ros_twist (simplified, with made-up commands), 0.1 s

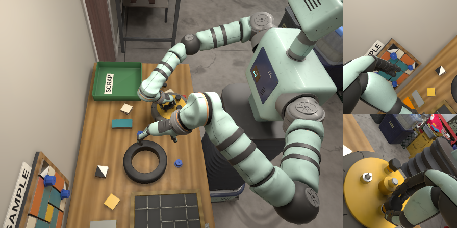R 424 -55 1009, -1 0 -100, -95 -31 0, 21, tips 13 22 104, 20 55 105, 5 55 105. L 488 279 1310, 0 0 -100, -100 0 0, 81, tips 13 10 103, 20 -89 104, 5 -89 105. Base. Camera 523 581 1898, -11 -55 -83, -99 7 9

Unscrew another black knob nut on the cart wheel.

right_twist: {linear: {x: 0.000, y: 0.000, z: 0.000}, angular: {x: 0.00, y: 0.00, z: 0.11}}
right_gripper: {position: 0.008}
right_thumb: {thumb_x: 0.000, thumb_y: -0.051, thumb_z: 0.011}
right_index: {index_x: 0.008, index_y: 0.032, index_z: 0.010}
right_middle: {middle_x: -0.007, middle_y: 0.025, middle_z: 0.006}
left_twist: {linear: {x: 0.000, y: 0.000, z: 0.000}, angular: {x: 0.00, y: 0.00, z: 0.00}}
left_gripper: {position: 0.081}
left_thumb: {thumb_x: 0.000, thumb_y: 0.000, thumb_z: 0.000}
left_index: {index_x: 0.000, index_y: 0.000, index_z: 0.000}
left_middle: {middle_x: 0.000, middle_y: 0.000, middle_z: 0.000}
cmd_vel: {linear: {x: 0.000, y: 0.000}, angular: {z: 0.00}}
